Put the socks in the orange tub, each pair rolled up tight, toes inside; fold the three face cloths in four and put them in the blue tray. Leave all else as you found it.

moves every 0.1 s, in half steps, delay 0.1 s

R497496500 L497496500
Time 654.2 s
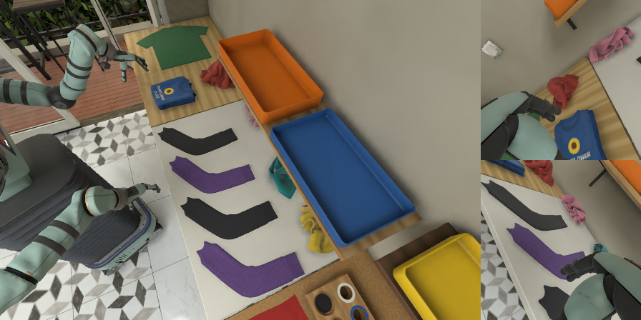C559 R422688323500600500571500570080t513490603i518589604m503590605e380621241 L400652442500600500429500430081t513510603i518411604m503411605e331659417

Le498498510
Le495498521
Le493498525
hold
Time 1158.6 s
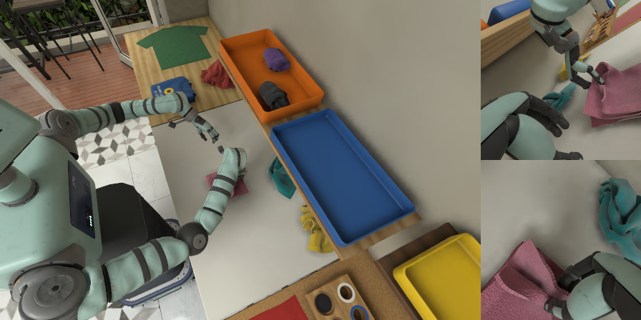C559 R498716357451586488579550534001t514533603i519547604m503546603e471666285 L473698395520596482410526536030t512482604i518439605m503439605e374680416

R504518502500500503500
R504518499500500503500t501517493i498490496m500497499
R503510497501500499500t500514495i498492497m500498500
R500500497503500494500t500512495i499493497
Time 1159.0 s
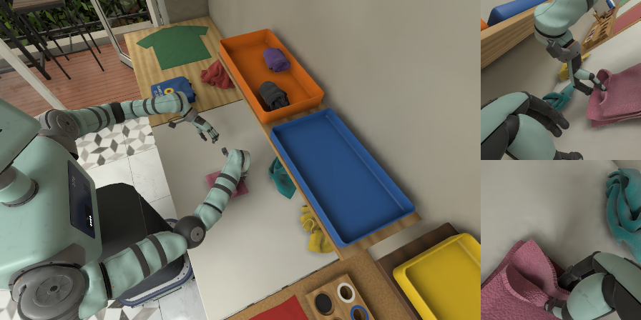C559 R500720358449585487578553534001t514532604i518547604m503546603e469664289 L473698394520596482410526536030t512482604i518439605m503439605e374680416

R497494497503500494500t500509497i500495499m501500501
R497492497503500494500t500501499i500501500m500503501
R499494496502500493500t499493501i500506501m500507502
R499494496502500493500t499495501i500504501m500504501
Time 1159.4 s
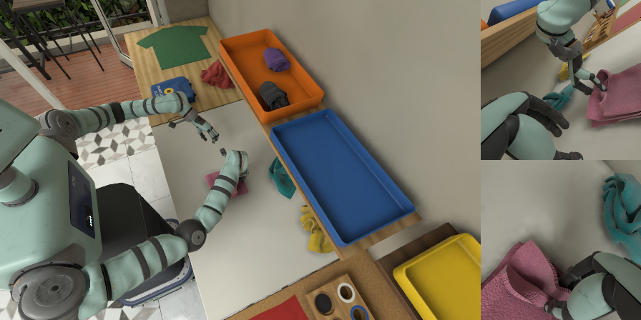C559 R500720358452587489580548535004t513531604i518548605m503548604e470666287 L473698394520596482410526536030t512482604i518439605m503439605e374680416

R500494497503500494500t499490501i500509501m500509501
R499494499503500494500t500493500i500506500m500505500
Rt500496500i500504500
R497496497501500499500
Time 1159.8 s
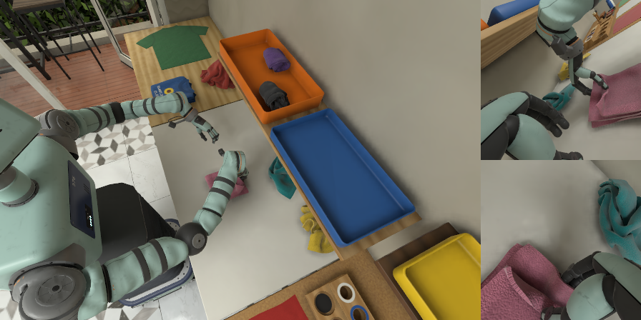C559 R500719358456589490582544536021t512522605i518557606m503556605e470667285 L473698394520596482410526536030t512482604i518439605m503439605e374680416

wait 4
R499496496
hold
R499496496
hold
hold
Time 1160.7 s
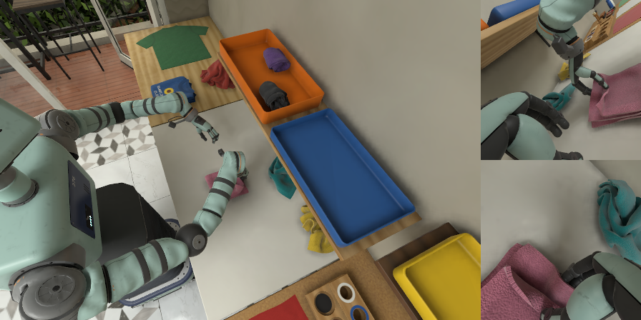C559 R500719358457590490582544536022t512522605i518557606m503557605e470668284 L473698394520596482410526536030t512482604i518439605m503439605e374680416

R504496499502500496500
R511494503503500492500t500499500m500501500
R514494503503500492500
R514496503505500493500i500501500
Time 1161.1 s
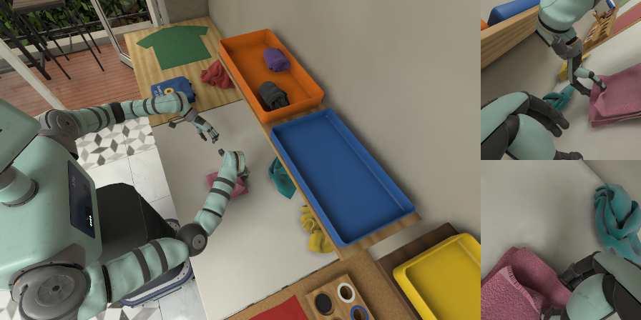C559 R502719359460591491584540537022t513522605i518557606m503557605e470667284 L473698394520596482410526536030t512482604i518439605m503439605e374680416

R511496503506500492500
R513494502505500490500t500499500
R514494503503500492500
R514494503503500492500m500501500
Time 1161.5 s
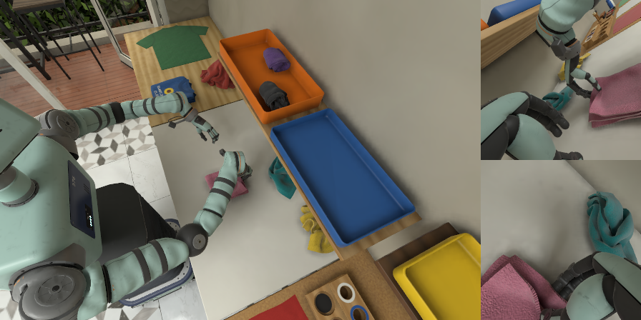C559 R506719360466594494586534538024t512521605i518558606m503557605e471667284 L473698394520596482410526536030t512482604i518439605m503439605e374680416

R513494505505500490500
R514492503505500490500t500499500i500501500
R514492503503500492500
R514492503503500492500m500501500
